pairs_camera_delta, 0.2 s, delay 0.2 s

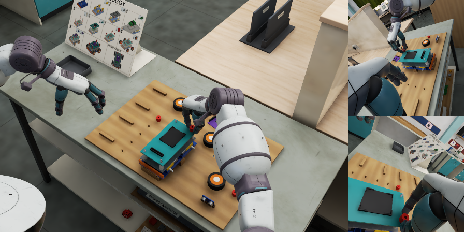R 64 35 1367, -4 65 76, -53 -65 54, 5, tips 17 40 153, 26 73 155, 9 56 87. L -311 -22 1293, 0 69 73, -99 10 -9, 113, tips 21 9 153, 34 -124 155, 9 -125 155. Base. Camera 1905, 0 -69 -72

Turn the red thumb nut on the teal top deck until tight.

R: position x=+0 y=+0 z=-1 grip=+6 thumb thumb_x=+5 thumb_y=-4 thumb_z=+0 index index_x=-2 index_y=+5 index_z=+0 middle middle_x=+0 middle_y=+0 middle_z=+0 | L: position x=+0 y=+0 z=+0 thumb thumb_x=+0 thumb_y=+0 thumb_z=+0 middle middle_x=+0 middle_y=-1 middle_z=+0 | base forward=+0 left=+0 turn_left=+0.0
